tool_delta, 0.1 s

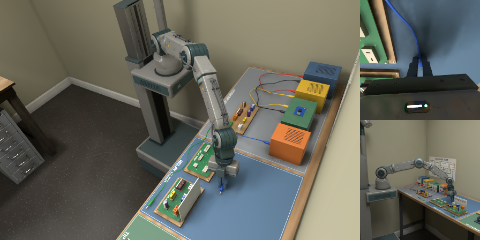R 45 934 591, -9 97 -24, 92 -1 -39, 10. Camera 948, -9 68 72, 99 13 0

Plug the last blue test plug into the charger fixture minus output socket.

R496510489500500499490
